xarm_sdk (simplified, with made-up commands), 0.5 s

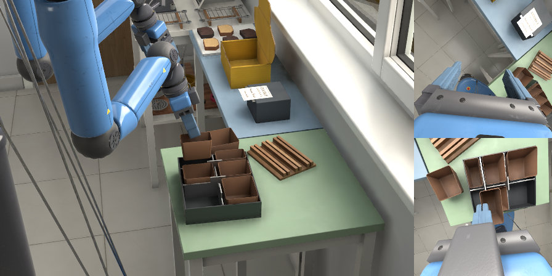R 400 -15 930, 26 -17 -95, -31 -95 8, 2. L 438 291 1006, 34 7 -94, 42 -90 8, 94. Base. Camera -137 -1320 1816, 34 77 -54, 91 -42 -3
right.set_servo_cartesian([399.8, -15.5, 929.5, 175.1, -17.4, -16.5])
right.set_gripper_position(16)
left.set_servo_cartesian([438.3, 291.2, 1006.0, 174.9, -19.7, 26.9])
left.set_gripper_position(850)
base.move(0.0, 0.0, 0.0)

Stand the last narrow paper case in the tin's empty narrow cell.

right.set_servo_cartesian([408.9, 12.3, 910.9, 175.5, -17.1, -16.7])
right.set_gripper_position(30)
left.set_servo_cartesian([438.6, 291.3, 1006.1, 174.9, -19.6, 26.9])
base.move(0.2, -0.1, 0.0)
